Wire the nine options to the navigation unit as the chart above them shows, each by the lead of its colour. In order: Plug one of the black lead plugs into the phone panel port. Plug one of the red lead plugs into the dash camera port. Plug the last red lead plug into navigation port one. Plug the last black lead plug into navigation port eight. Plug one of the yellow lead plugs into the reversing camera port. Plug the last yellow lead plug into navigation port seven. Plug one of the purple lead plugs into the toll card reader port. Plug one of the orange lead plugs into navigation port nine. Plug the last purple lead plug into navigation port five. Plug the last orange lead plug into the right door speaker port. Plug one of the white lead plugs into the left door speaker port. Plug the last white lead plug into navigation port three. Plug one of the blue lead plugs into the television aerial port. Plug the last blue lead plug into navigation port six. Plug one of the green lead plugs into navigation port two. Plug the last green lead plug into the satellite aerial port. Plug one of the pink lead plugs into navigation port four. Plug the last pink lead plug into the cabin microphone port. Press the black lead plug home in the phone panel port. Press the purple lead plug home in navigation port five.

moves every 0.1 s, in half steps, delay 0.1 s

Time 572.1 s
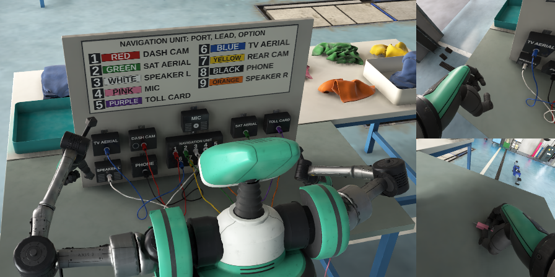C535 R610819628493593535598500521002t518534605i519558606m506543572r490540564l479539558e640737550 L412754562536591520587474458010t517471606i518435608m506456574r490460566l479461559e404735462

Rt502519490m500500497r500500497
Rm500500497r500500497l501501498
Rt502519489m500500497r500500497l500500498
hold
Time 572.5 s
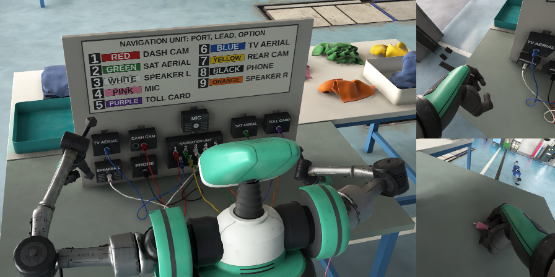C535 R610819628493593535598500521001t518535605i519557606m506543568r490540561l479539555e640737550 L412754562536591520587474458010t517471606i518435608m506456574r490460566l479461559e404735462

R502500499m500500497r500501497l500500498 L504500501t500501500i500499500
R502480499 L521508505502504499500
R500456498 L541516510502508499500
R499440498t502515491i503487492m500501498r500501499l500501499 L552522513502510499500
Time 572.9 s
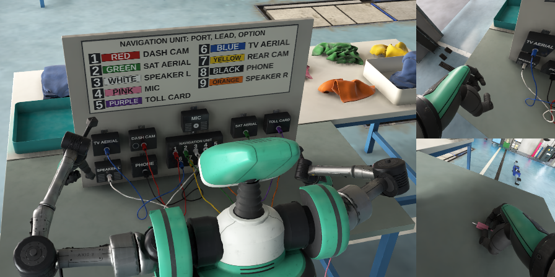C535 R610818628493594535598500521000t518535606i519557607m506544565r490540557l479539552e640737550 L413754563537591520587474457011t517472606i518434608m506456574r490460566l479461559e404735462

R499436496500500502500t501511494i502490495m500501498r500501498 L556524514504512499500
R496434493499500504500t501509495i502492496l500501499 L556526514505512497500
R491430487499500506500m500501499r499501499l500501499 L558526515503512497500
R485426480497500512500t501511494i501490495r499502500 L558524515503510497500
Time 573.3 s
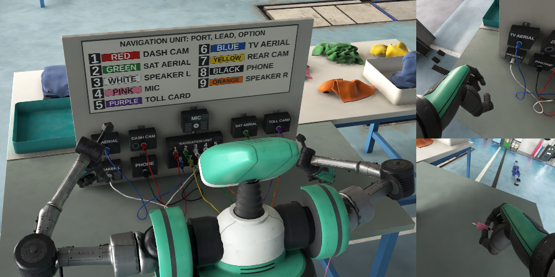C535 R610805627491593535598501521001t518535606i519557607m506544563r490541556l478540551e644735545 L425759566539590519583475450012t517472606i518434608m506456574r490460566l479461559e404735464

R480424472496500516500t502514492i502488493l500501500 L558524515503512497500
R477424467496498517500t502516491i502486492 L556524514505512497500
R471426466494498517500t502517489i503485491 L554524514505510497500e499492520
R463432466493498519500t503519488i504483490 L550522513503510497500e499490520
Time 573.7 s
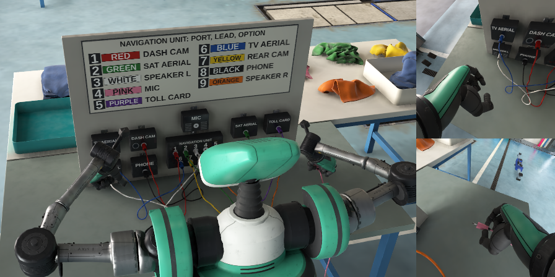C535 R605789622482593533597511521002t518535606i519557607m506545562r490543556l478542551e647734539 L437765569543589518578474442012t517472606i518434608m506456574r490460566l479461559e404734468

R453438467493498521500 L543518511502508499500e499490520
R440452468493498521500t504520488i503482490 L525512506502504499500e499496512
R431464470495498521500i504482489 Le499500504
R422478472495498521500
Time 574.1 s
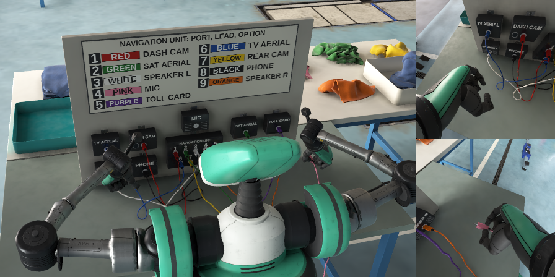C535 R597777616470591529595524522001t517535605i519557607m506545562r490543556l478542551e648731538 L446768571545588517574474438012t517472606i518434608m506456574r490460566l479461559e403733471

R418486475495498519500 L498500500
R415492476495498519500
R417496477495498519500e479478528 Le500502500
R419496477495498519500
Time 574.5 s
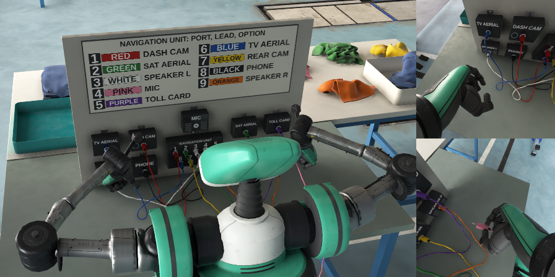C535 R578772609456586525589539521001t517535606i519557607m506545562r490543556l478542551e645728543 L446768571545588517574474438012t517472606i518434608m506456574r490460566l479461559e403733471

R419494477496498517500
R418496475496498517500t503519489i503484490
R417496477495498519500t503517490i503485492
R417496479495498519500i503484491e470484529
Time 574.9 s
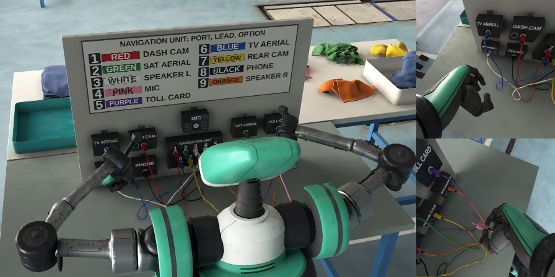C535 R560771604445581522583551521001t517535606i519557607m506545562r490543556l478542551e639724549 L446769571545588517574474438012t517472606i518434608m506456574r490460566l479461559e403733471

R418496481495498519500t504519488i503483489e465484530
R418500490495498519500t504520487i504482489e462486529 Le500496502
R418504500495498519500
R421512509495498519500i504482489
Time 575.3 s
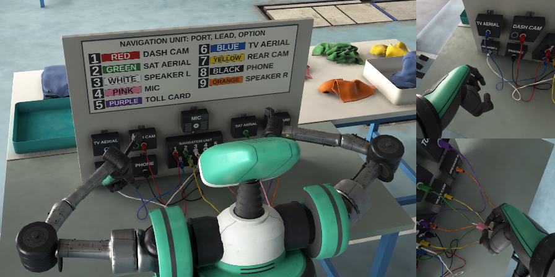C535 R542771600434573519575563519001t518535606i519557607m506545562r490543556l478542551e632721556 L446769571545588517574474438012t517472606i518434608m506456574r490460566l479461559e403733471

R426520516495498519500
R431522528495500519500
R435524535496500517500
R438526540498500518500
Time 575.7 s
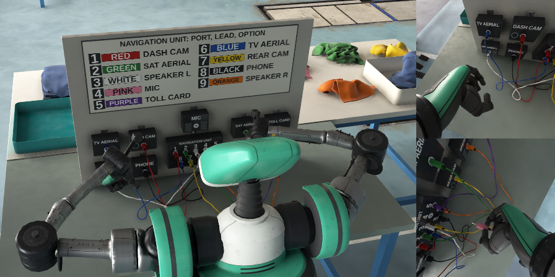C535 R526774603425564516566573517001t518535606i519557607m506545562r490543556l478542551e623722563 L446769571545588517574474438012t517472606i518434608m506456574r490460566l479461559e403733471

R442526541498500516500
R451526545497500512500e461514523
R461526550498500510500e460510521
R472528553
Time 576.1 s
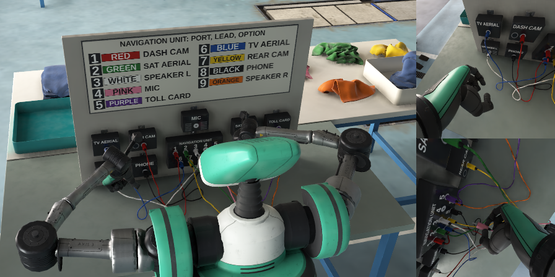C535 R513779611419556514558580515001t518535606i519557607m506545562r490543556l478542551e614725569 L446769571545588517574474438012t517472606i518434608m506456574r490460566l479461559e403733471

R481524551501500504500
R486522548
R489518543
R495512528
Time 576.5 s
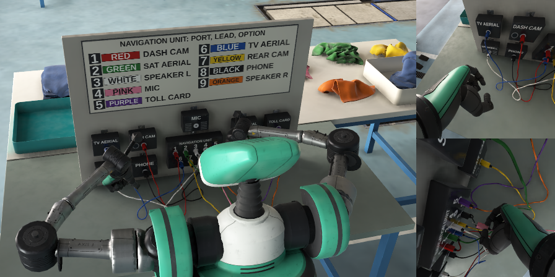C535 R508784622417554513555582514001t518535606i519557607m506545562r490543556l478542551e607728572 L446769571545588517574474438012t517472606i518434608m506456574r490460566l479461559e403733471

Rt503517490i503486492r500500499
Rt502512493i502490495m500500499r500501499l500501499
Rt502510495i501492497
Rm501500500
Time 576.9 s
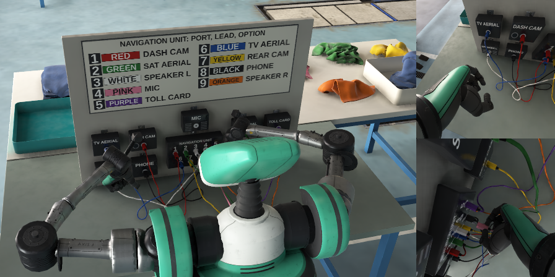C535 R507786626417554514555582514001t518535606i519557607m506545562r490543555l478542551e605729573 L446769571545588517574474438012t517472606i518434608m506456574r490460566l479461559e403733471

Rm500500501l501499500
hold
hold
hold
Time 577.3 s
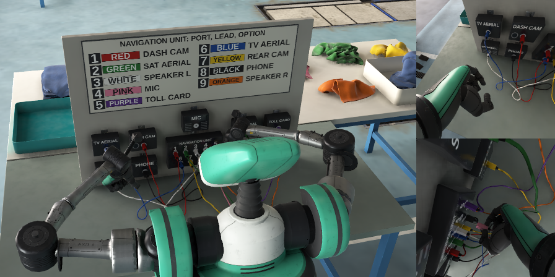C535 R507786626417554514555582514002t518535606i518557608m507545562r490544555l478542550e605729573 L446769571545588517574474438012t517472606i518434608m506456574r490460566l479461559e403733471

hold
hold
hold
hold
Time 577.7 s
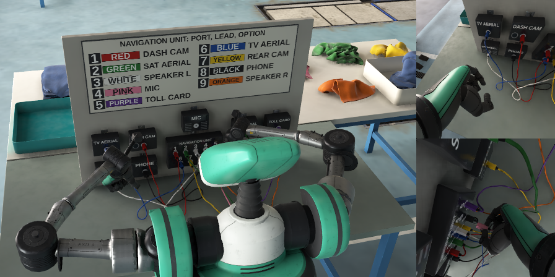C535 R507786626417554514555582515002t518534606i518557608m506545562r490544555l478542550e605729573 L446769571545588517574474438012t517472606i518434608m506456574r490460566l479461559e403733471

hold
hold
hold
hold
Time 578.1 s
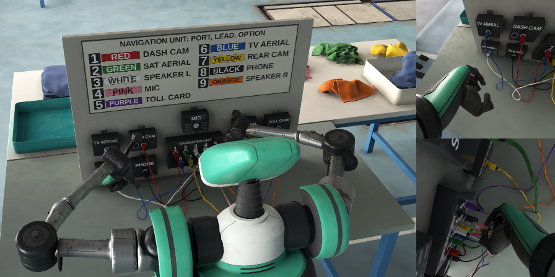C535 R507786626417554514555582515002t518534606i518557608m506545562r490544555l478542550e605729573 L446769571545588517574474438012t517472606i518434608m506456574r490460566l479461559e403733471

hold
hold
hold
hold
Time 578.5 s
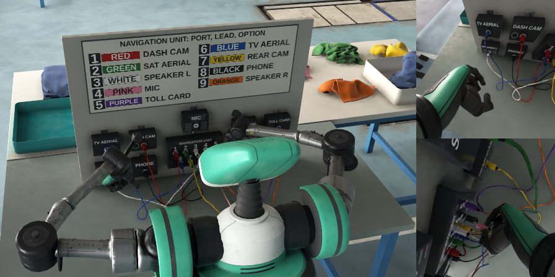C535 R507786626417554514555582515002t518534606i518557608m506545562r490544555l478542550e605729573 L446769571545588517574474438012t517472606i518434608m506456574r490460566l479461559e403733471

hold
hold
hold
hold
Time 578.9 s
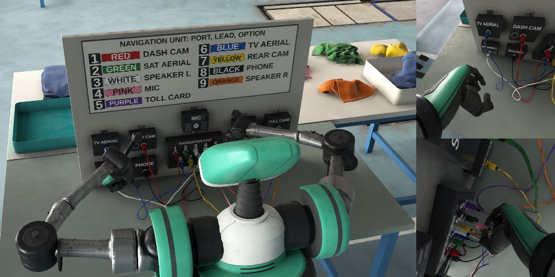C535 R507786626417554514555582515002t518534606i518557608m506545562r490544555l478542550e605729573 L446769571545588517574474438012t517472606i518434608m506456574r490460566l479461559e403733471

hold
hold
R497500514498502500500
R491500527496504499500
